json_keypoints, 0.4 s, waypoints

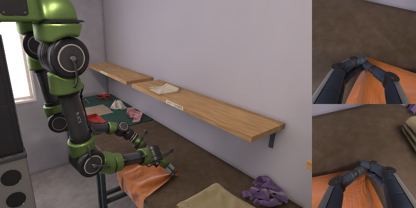R 596 -121 841, 63 -11 -77, -18 -98 0, 0, tips 0 -4 142, 12 1 143, -12 7 145. L 596 125 840, 62 11 -77, 17 -99 0, 0, tips 0 5 143, 12 -4 145, -12 -5 145. Base. Camera -99 -994 1607, 53 78 -33, 83 -56 0
{"right": {"points": [520.6, -107.7, 933.7, 597.7, -111.0, 841.4, 594.2, -130.7, 841.3], "thumb": [0.0, -4.2, 142.2], "index": [11.5, 1.1, 143.1], "middle": [-11.5, 6.9, 145.4]}, "left": {"points": [521.5, 112.8, 932.9, 598.1, 115.6, 840.0, 594.8, 135.3, 840.0], "thumb": [0.0, 5.2, 143.1], "index": [11.5, -4.0, 144.6], "middle": [-11.5, -5.3, 145.3]}, "base": [0.0, 0.0, 0.000]}

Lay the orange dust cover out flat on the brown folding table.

{"right": {"points": [579.5, -106.9, 904.7, 662.6, -111.6, 817.7, 659.1, -131.2, 817.7], "thumb": [0.0, 12.4, 132.5], "index": [11.5, -8.1, 137.7], "middle": [-11.5, -9.8, 137.4]}, "left": {"points": [580.3, 111.7, 903.2, 663.3, 116.2, 816.1, 659.9, 135.9, 816.2], "thumb": [0.0, -13.3, 132.5], "index": [11.5, 10.2, 137.2], "middle": [-11.5, 10.4, 137.3]}, "base": [0.0, 0.1, 0.000]}
